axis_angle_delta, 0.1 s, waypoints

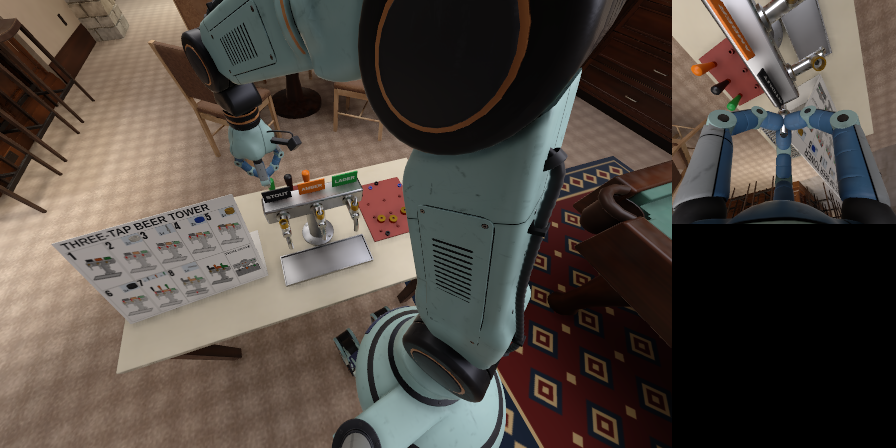R 447 139 341, 1 1 -100, -33 94 0, 3, tips 0 -9 132, 8 4 132, -9 5 132. Base. Camera 33 176 741, 46 -26 -85, -49 -87 0

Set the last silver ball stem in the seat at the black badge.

position: -6.7 0.3 -3.0; rotation: -0.29 0.45 -0.84 1.1; gripper: 0.0; thumb: 0.0 0.4 -0.2; index: -0.7 -0.3 -0.5; middle: 0.6 -0.3 -0.4
